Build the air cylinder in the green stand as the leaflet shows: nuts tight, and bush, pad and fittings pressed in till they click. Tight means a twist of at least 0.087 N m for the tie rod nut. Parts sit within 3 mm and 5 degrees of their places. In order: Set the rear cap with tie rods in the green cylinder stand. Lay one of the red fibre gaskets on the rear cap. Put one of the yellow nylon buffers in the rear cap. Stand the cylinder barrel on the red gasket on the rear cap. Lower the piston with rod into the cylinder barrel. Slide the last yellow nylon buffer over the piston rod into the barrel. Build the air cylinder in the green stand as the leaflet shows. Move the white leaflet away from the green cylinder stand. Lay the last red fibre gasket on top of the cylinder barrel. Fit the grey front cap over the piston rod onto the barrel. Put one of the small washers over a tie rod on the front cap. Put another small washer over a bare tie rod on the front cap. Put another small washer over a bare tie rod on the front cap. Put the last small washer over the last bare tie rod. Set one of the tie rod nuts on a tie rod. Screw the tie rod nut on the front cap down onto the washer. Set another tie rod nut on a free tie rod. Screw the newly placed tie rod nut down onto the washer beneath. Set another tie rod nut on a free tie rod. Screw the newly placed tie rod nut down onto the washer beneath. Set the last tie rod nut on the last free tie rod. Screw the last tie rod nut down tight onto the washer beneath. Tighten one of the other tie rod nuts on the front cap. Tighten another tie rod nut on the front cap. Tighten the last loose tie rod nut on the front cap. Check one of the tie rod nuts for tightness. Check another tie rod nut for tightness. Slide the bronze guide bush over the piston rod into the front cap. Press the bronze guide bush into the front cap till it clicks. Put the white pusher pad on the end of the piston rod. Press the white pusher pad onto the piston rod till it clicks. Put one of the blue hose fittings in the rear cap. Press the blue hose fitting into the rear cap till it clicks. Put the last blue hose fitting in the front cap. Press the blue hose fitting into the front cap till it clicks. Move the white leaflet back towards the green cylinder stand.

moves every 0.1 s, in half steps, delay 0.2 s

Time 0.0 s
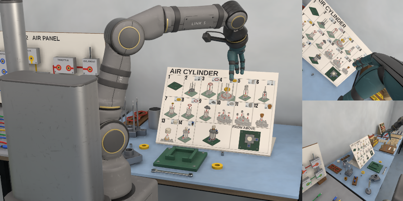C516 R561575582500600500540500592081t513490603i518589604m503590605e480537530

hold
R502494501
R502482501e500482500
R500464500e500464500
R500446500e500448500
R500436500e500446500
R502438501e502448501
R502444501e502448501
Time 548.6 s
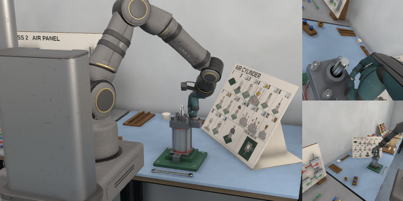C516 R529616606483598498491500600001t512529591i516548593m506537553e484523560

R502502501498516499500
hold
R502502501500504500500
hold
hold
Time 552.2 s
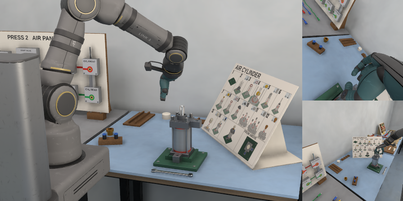C516 R501599598483599500501500600009t514524591i515555592m506536562e449517545

hold
hold
hold
hold
hold
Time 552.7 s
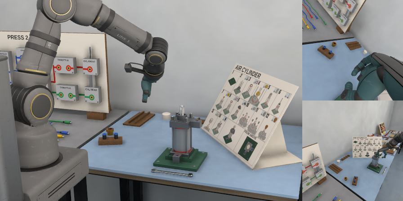C516 R490599595483599500501500600009t514524591i515555592m506536562e437517542

hold
hold
R506486502501490498500
R512474503500480496500
R522468505500462489500
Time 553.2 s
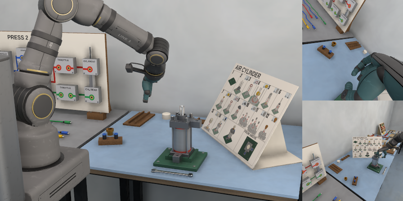C516 R490599595483599500501500600009t514524591i515555592m506536562e437517542

R532474507502448486500
R537482509504436485500
R540490508505432483500
R538498508507432483500
R538504508509432484500
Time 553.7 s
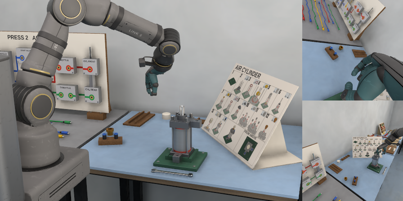C516 R496594596492600497468500595009t514524591i515555592m506536562e442520546

R538510508510432487500
R541516507512432488500
R541524507514432488500
R539532506516432489500
R539552506516434489500
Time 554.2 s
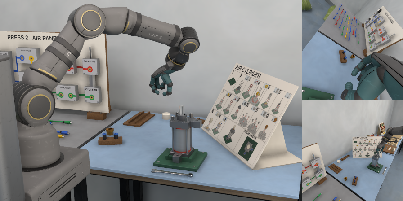C516 R505595598503600503425500566009t514524591i515555592m506536562e454530551

R537568505515440491500
R527574503511458496500
R514566502507476499500
R504544502
hold
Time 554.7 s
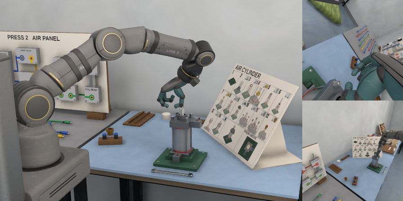C516 R512608600505599515404500529009t514524591i515555592m506536562e466545555

hold
hold
hold
R500500500500514500500
R500502500500528500500
R502504501500542500500
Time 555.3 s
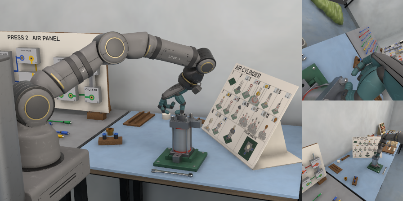C516 R513612600504598517404500527009t514524591i515555592m506536562e468548556

R502504501500546500500e474462495
R502504501500548500500
R499502502501548498500
R500504500498548499500
R499504502500548500500
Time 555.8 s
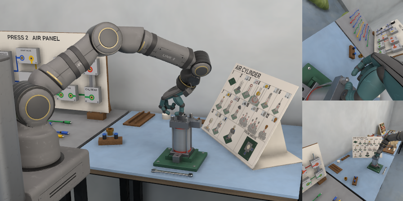C516 R513613600509599515416500555009t514524591i515555592m506536562e464542555

R499504502500546500500
R500506500500544500500
R500512500500532500500
R500520500500520500500
R502518501
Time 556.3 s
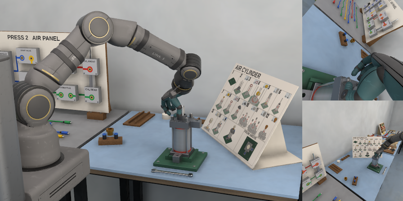C516 R513614600514599510440500580009t514524591i515555592m506536562e459534553

hold
hold
hold
R499500502500502500500t500502500i500497500
R499500502500504500500t500505500i500494500
R499500502500502500500i501494500
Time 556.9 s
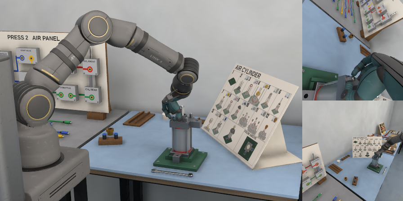C516 R513617600514598509445500583009t514524591i515555592m506536562e458534553

Ri501494500
R500500500500504500500t500497500i501494500
R499500502500514500500i501494500
R500500500500532500500t501503498i501495497
R501500498500546500500t502515492i503487490m500500498
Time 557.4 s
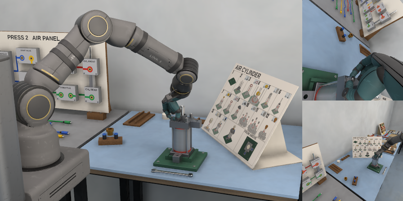C516 R513617600515598509446500584002t514527591i515548593m506536562e458534553

R502500496500554500500t504524485i505481482m500500497
R501498498500554500500t503524484i505479480
R500498500500540500500t504526483i506477479m500500497
R500498500m500500497
hold
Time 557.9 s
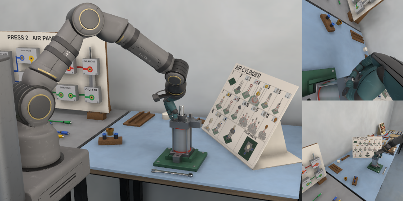C516 R513617600517598504478500598001t515528590i516546592m506537559e453529551

Ri506476478m500500497
hold
R500500500498504499500
R500500500498528499500t503525481i506476477m500500498
R500500500500556500500
R500500500500578500500
